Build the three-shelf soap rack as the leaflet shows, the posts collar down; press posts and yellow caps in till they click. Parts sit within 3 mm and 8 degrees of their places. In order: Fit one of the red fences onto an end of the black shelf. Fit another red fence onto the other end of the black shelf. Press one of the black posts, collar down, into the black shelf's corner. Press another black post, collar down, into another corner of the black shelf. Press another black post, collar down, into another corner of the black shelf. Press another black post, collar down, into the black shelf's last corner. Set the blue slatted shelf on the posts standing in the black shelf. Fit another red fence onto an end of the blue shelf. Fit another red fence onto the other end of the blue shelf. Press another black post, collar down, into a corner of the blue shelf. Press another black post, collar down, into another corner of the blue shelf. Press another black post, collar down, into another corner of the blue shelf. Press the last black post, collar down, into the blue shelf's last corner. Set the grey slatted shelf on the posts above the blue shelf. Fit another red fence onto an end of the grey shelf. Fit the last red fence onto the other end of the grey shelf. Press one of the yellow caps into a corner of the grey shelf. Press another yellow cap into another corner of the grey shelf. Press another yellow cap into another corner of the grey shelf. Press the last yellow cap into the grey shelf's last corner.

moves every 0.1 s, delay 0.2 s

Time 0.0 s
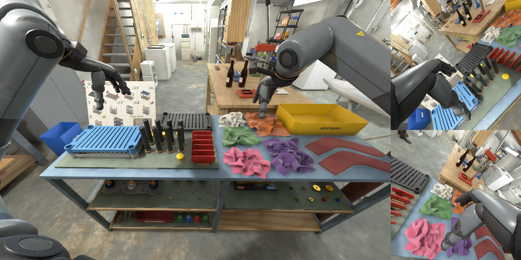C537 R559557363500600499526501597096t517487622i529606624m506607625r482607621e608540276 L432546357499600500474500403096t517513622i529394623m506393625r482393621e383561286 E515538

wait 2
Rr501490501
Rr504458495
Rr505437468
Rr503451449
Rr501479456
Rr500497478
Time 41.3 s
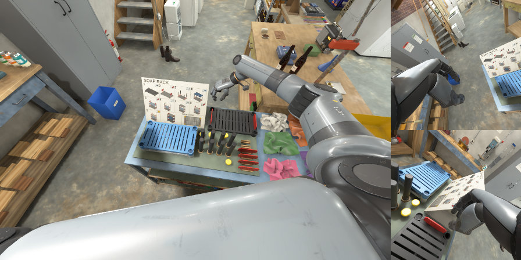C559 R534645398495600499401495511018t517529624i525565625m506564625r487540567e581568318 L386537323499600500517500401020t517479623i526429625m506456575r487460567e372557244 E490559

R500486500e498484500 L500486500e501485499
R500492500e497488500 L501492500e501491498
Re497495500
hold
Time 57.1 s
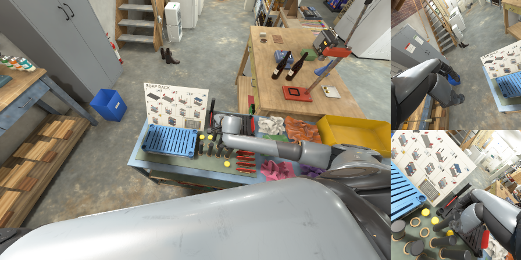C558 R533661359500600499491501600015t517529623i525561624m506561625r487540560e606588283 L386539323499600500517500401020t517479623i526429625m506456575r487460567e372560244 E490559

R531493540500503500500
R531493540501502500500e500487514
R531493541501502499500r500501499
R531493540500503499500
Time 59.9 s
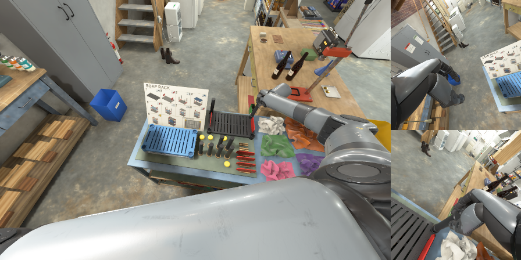C559 R604666405500600501515499599015t517529623i525561624m506561625r486543557e600580299 L386539323499600500517500401020t517479623i526429625m506456575r487460567e372560244 E490559

R499515500
R500517498
R500517498
R500516499
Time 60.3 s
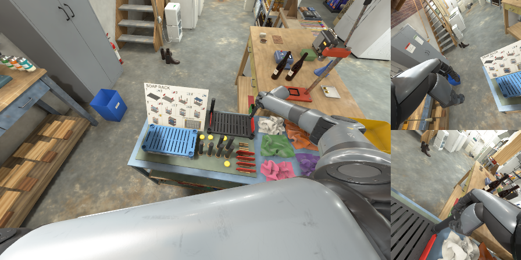C558 R605668407500600502515498599015t517530623i525561624m506561624r486543557e597582302 L386539323500600500517500401020t517479623i526429625m506456575r487460567e373560245 E490559

R500511499
R499506500
R499502500 L502500504
R499499499
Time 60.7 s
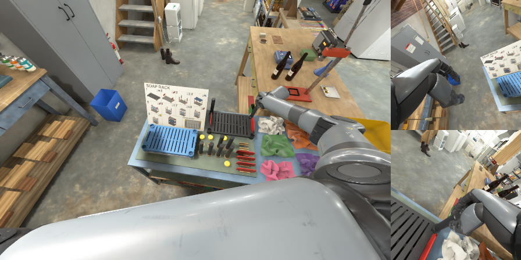C558 R605667406500600501515499599015t517529623i525561624m506561624r486543557e598582300 L386539323499600500517500401020t517479623i526429625m506456575r487460567e372560244 E490559

R499497500
R499496500
R500496499
R501497499
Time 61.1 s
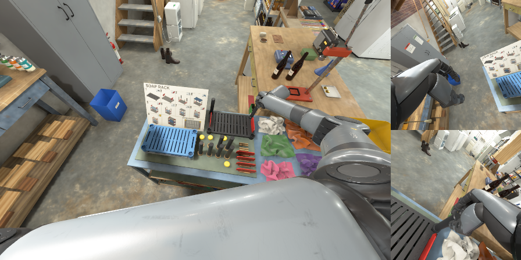C559 R604667405500600501515499599015t517530623i525561624m506561625r486543557e598581299 L386539323499600500517500401020t517479623i526429625m506456575r487460567e372560243 E490559

hold
hold
R500501500t503529489i499485494m500485493
R500504500t501513497i499493498m500493498 L500500500
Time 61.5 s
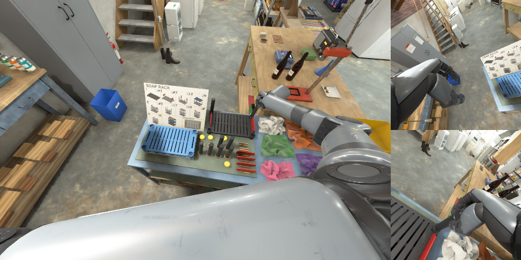C559 R604667405500600501515499599015t517529623i525561624m506561625r486543557e599581299 L386539323499600500517500401020t517479623i526429625m506456575r487460567e372560244 E490559

Rt500499500i500501500m500501500
hold
Rt500499500i500502500m500502500
R500500500t500498500i500502500m500502500
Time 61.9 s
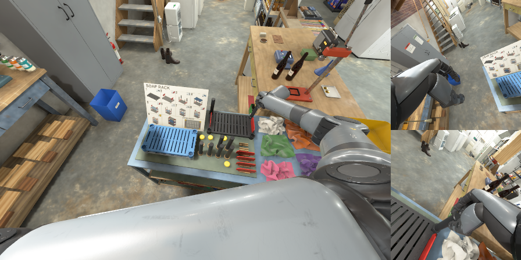C558 R605667406500600501515499599019t517527623i525563625m506563625r486543557e598581300 L386539323499600500517500401020t517479623i526429625m506456575r487460567e372560244 E490559

R500494499t500496500i500505500m500504500
R500487499t500491500i501510500m500511499r500499505
R499479499t500488500i501513500m500514499r500497506
R496475496t500491500i501510500r500498507
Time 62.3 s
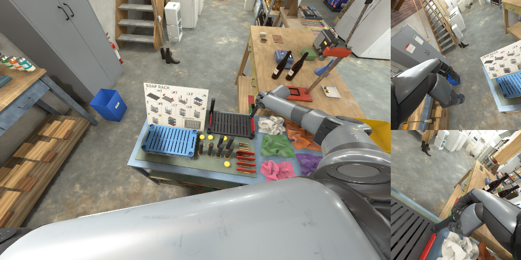C559 R604664405500600501515499599034t517521623i526571625m506571625r487542559e600580298 L386539323499600500517500401020t517479623i526429625m506456575r487460567e372560244 E490559

R488482488500498501500t500496500m500505500r500499505e518486488
R479493480500495501500e517489485
R469500472500493500500r500500502
R463502467500493500500
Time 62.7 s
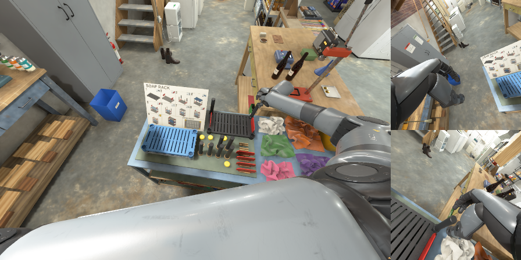C559 R599658400499600501512499599048t517515623i526579625m506579624r487540565e607575293 L386539323499600500517500401020t517479623i526429625m506456575r487460567e372560244 E490559

R460502464499492500500
R460502463499492500500
R460503463500492501500
R459503463500492501500
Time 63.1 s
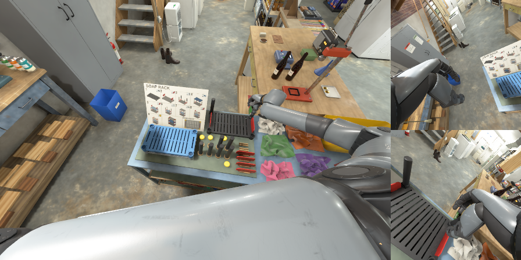C558 R582659385500600501500499600048t517515623i526579625m506579624r487540566e613574284 L386540323499600500517500401020t517479623i526429625m506456575r487460567e372560244 E490559

R460502464499492500500e506499488
R460502464499492500500
R460503464499492501500
R460503463499492501500
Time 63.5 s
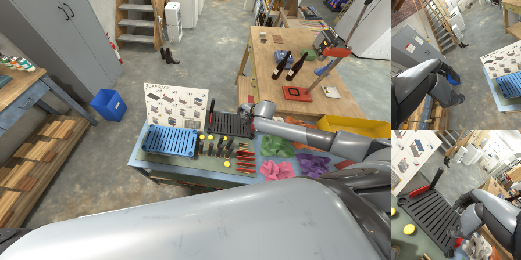C559 R562660367500600500486500599048t517515623i526579625m506579624r487540566e616575278 L386539323499600500517500401020t517479623i526429625m506456575r487460567e372560244 E490559

R460503464499493500500
R462503466500493500500
R467503470500493500500
R474505476499494500500e497508498
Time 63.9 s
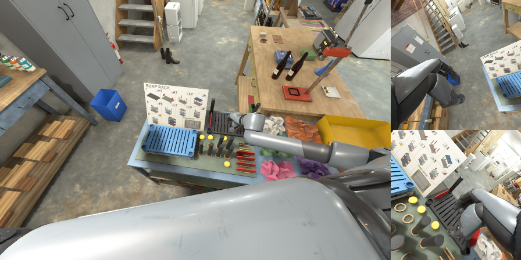C558 R547661353500600500477500597048t517515623i526579625m506579624r487540566e615580273 L386539323499600500517500401020t517479623i526429625m506456575r487460567e372560244 E490559

R484507486e497506500
R494508495
R498507498
R499505499
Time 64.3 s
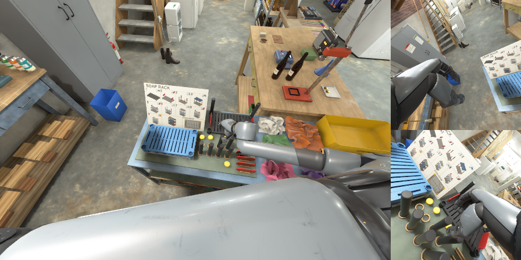C558 R539664346501600499471501596048t517515623i526579625m506579624r487540566e614583272 L386539323499600500517500401020t517479623i526429625m506456575r487460567e372560244 E490559

hold
R500500500
hold
hold
R500504500t500505500i500495500m500495500
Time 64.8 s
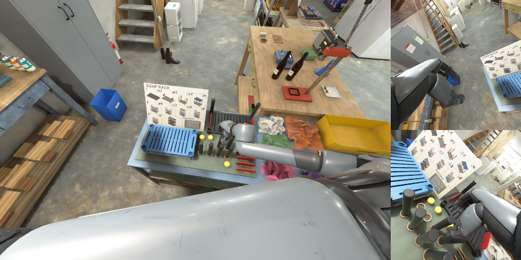C558 R539665346500600499472501596048t517515623i526579625m506579624r487540566e613584272 L386539323499600500517500401020t517479623i526429625m506456575r487460567e372560244 E490559

R500509500501499501500
R500513500t500505500i500495500m500495500
R500515500500500500500t500504500i499494500m500495500
R500513500t500503500m500495500
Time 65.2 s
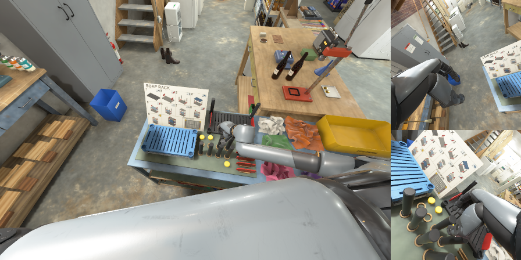C559 R539669346500600500471500596039t517519623i526574625m506574624r487540566e612586271 L386539323499600500517500401020t517479623i526429625m506456575r487460567e372560244 E490559

R500510500t500503500i499494500m500495500
R500506500t500503500i499494500m500495500
R500503500t500504500i499494500m500495500
Rt500504500i499494500m500495500
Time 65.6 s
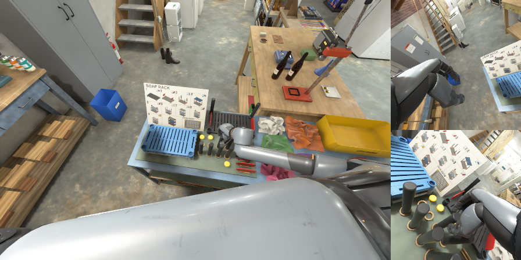C559 R539673346500600499471500596028t517523623i525567625m506568624r487540566e611589271 L386539323499600500517500401020t517479623i526429625m506456575r487460567e372560244 E490559

Rt500504500i499494500m500495500
Rt500504500i499494499m500495500
Rt500501500i500498499m500499500
R500499500t501514497i499493498m500495498r500500499
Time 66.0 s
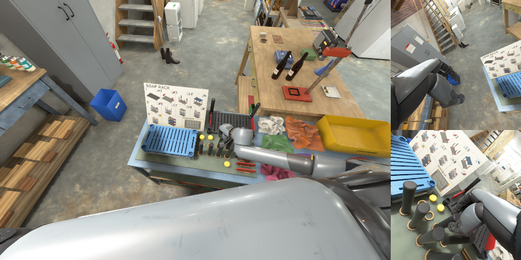C558 R539673346500600500471500596019t517525624i525560625m506562625r487540566e610589271 L386539323499600500517500401020t517479623i526429625m506456575r487460567e372560244 E490559

R500495500t503527491i499487496m500489495r500500497
R500488500t504536485i499482493m500484492
R502478501t505533486r500500497
R506472504500501500500t505534485i498480491m500482491r500500497
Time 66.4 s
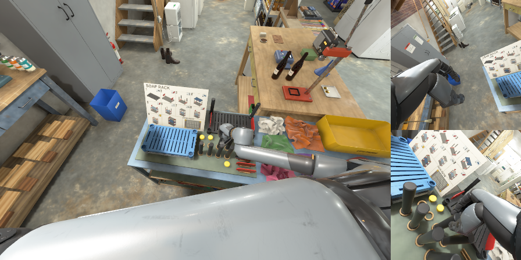C559 R539670346500600500471500596015t516529623i525560625m506562625r487540564e611588271 L386539323499600500517500401020t517479623i526429625m506456575r487460567e372560244 E490559

R514476511500503500500t505534486r500500497e510479506
R523484517500506500500r500500497
R534487522500508500500
R542489523500509500500t506534485i498480492r500501497
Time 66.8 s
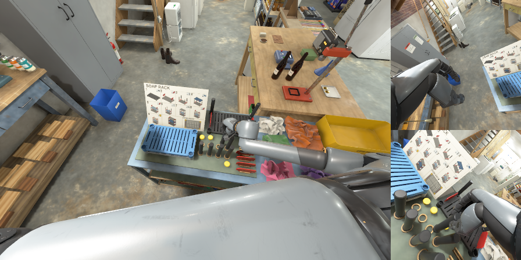C558 R547660352500600500477500597015t515529623i525559625m506562625r487540560e616580273 L386539323499600500517500401020t517479623i526429625m506456575r487460567e372560244 E490559

R548492521500509500500
R551495518500509499500
R551496514500509499500r500501499e508478497
R551498512500508500500
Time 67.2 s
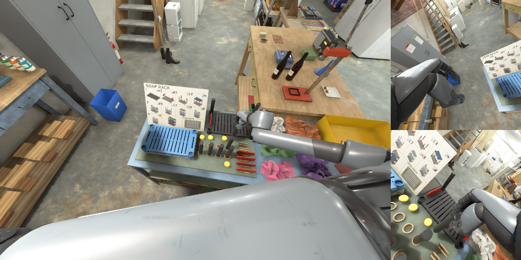C559 R568657361500600500491500600015t515529623i525559625m506562625r487541557e619571271 L386539323499600500517500401020t517479623i526429625m506456575r487460567e372560244 E490559

R552500510501508500500
R551503508501508499500
R544505505500506499500
R535506504500505500500
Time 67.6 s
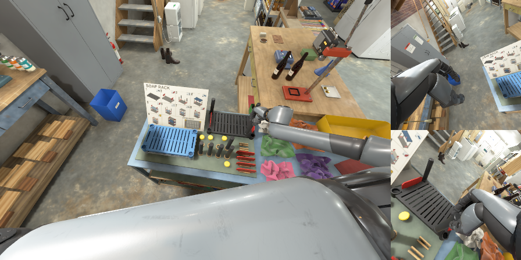C559 R588657364500600501502499600015t515529623i525559625m506562625r487542557e622564269 L386539323499600500517500401020t517479623i526429625m506456575r487460567e372560244 E490559

R520507502500503500500
R508508500t507534486m500481491r500501500
R502506500
R501504500
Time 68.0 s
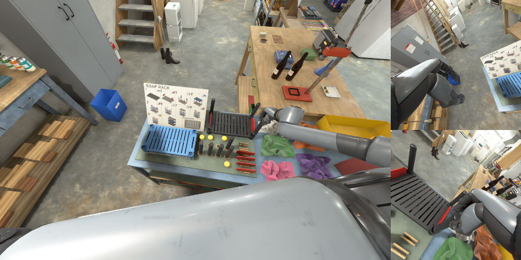C558 R598660366500600500506500600015t516529623i525559625m506562625r486542557e622564269 L386539323499600500517500401020t517479623i526429625m506456575r487460567e372560244 E490559

hold
hold
hold
R499503500
R499507500501500501500
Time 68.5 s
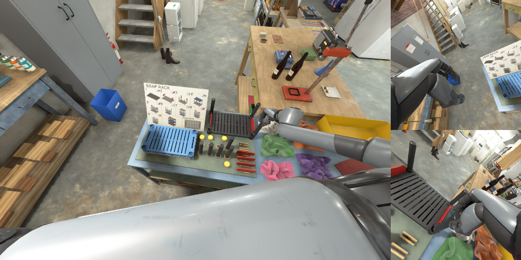C559 R598661366500600501506499600015t516529623i525559625m506561625r486543557e622565269 L386539323499600500517500401020t517479623i526429625m506456575r487460567e372560244 E490559

R499509500
R500509500
R500509500
R500510500
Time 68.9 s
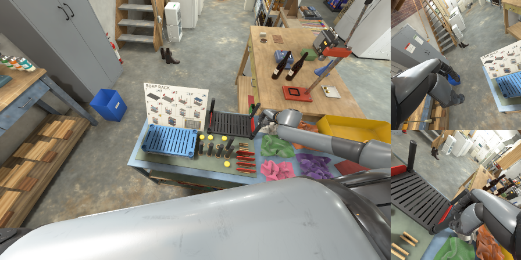C559 R598664366499600501506499600015t516529623i525559625m506561625r486543557e621569268 L386539323499600500517500401020t517479623i526429625m506456575r487460567e372560244 E490559

R500512500
R500513500
R500514499
R501517498
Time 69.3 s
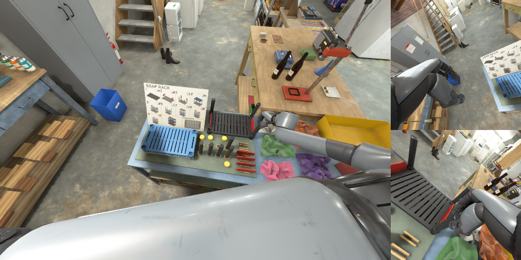C558 R598668367499600502506498600015t516529623i525559625m506561625r486543557e620573269 L386539323499600500517500401020t517479623i526429625m506456575r487460567e372560244 E490559

R501517498t505534485m500483491
R501516498
R501511499
R501506498 L503500505
